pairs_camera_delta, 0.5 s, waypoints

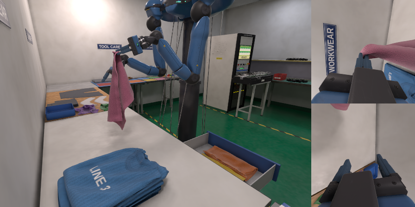R -345 -144 1153, -48 86 -18, -58 -46 -67, 80. L -199 -276 845, -90 40 -14, 33 87 36, 4. Base. Camera 1278, -1 -96 -29

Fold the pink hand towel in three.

R: position x=+0 y=+0 z=+0 | L: position x=+0 y=+0 z=+0 rotation rx=-0.1 ry=+0.0 rz=-0.1 grip=-4 | base forward=+0 left=+0 turn_left=+0.0
